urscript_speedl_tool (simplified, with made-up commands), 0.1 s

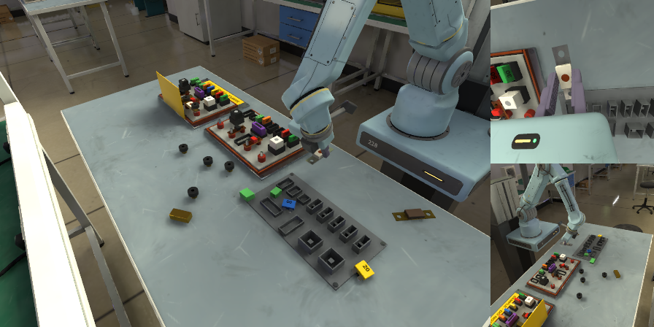R 167 462 570, 32 91 26, 65 -1 -76, 21. Base. Camera 533, -4 65 76, 100 6 0

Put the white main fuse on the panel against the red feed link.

speedl(in_tool([-0.010, -0.184, -0.062, 0.60, 0.01, -1.43]), a=5)
rq_move(255)
set_base([0.000, 0.000, 0.00])
